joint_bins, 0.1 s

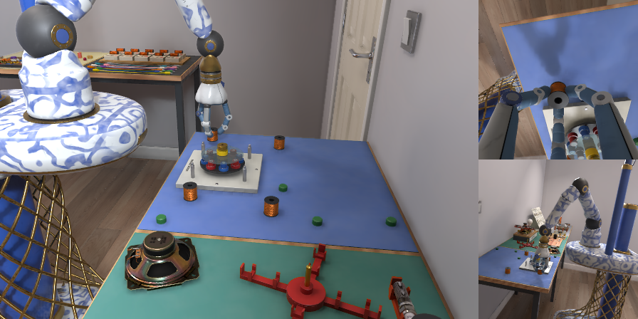R joints -63 43 -23 118 37 26 49, 351 275 55, 0 0 -100, 79 -62 0, 26, tips 0 -22 146, 19 10 146, -16 10 146. Torso joints 580. Base. Camera 547 -768 471, -10 90 -44, 99 11 1

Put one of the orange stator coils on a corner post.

132 117 126 139 123 126 120 20 128 128 128 128 128 128 128 128 128 128 128 128 128
